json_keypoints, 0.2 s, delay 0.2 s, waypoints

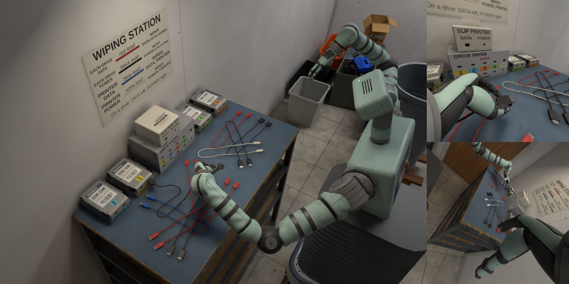R 421 -308 233, 16 -8 -98, 42 91 0, 81, tips 13 -10 103, 18 89 104, 3 90 105. L 596 323 86, -11 -73 -67, -99 15 0, 9, tips 13 -24 104, 13 -53 105, 6 -37 54. Base. Camera 100 1050 1132, 39 -58 -71, -84 -55 0
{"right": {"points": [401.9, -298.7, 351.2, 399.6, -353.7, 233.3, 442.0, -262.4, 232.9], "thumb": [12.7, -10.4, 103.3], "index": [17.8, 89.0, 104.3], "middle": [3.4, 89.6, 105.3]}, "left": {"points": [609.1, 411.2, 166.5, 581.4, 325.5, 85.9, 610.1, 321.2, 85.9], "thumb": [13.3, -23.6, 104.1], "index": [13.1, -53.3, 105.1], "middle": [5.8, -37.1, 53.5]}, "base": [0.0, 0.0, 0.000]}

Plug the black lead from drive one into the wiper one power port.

{"right": {"points": [401.6, -298.5, 351.1, 399.3, -353.4, 233.2, 441.7, -262.1, 232.8], "thumb": [12.6, -10.3, 103.3]}, "left": {"points": [575.5, 430.6, 179.3, 615.2, 348.4, 100.9, 632.2, 358.9, 100.9], "thumb": [14.7, -40.3, 99.2], "index": [15.6, -37.0, 99.5], "middle": [5.8, -38.1, 52.3]}, "base": [0.2, -0.1, 0.000]}
